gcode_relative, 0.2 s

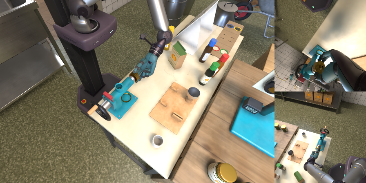R 453 -101 124, -6 -99 9, 0 -9 -100, 40, tips 16 21 124, 24 75 125, 6 77 125, -10 43 56, -22 41 51. Base. Camera 677 -454 649, -26 46 -85, 83 55 4

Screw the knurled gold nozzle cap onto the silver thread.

G91 G1 X1.6 Y-2.0 Z2.9 A1.4 B0.4 C0.0 S25.2
